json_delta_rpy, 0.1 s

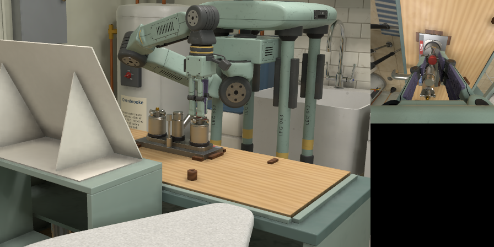R 576 106 141, 0 0 -100, 99 10 0, 28. Camera 1732 893 412, -79 -57 -22, -59 81 2

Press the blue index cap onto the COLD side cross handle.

{"arm": {"position": {"x": 0.0, "y": 0.0, "z": 0.4}}}
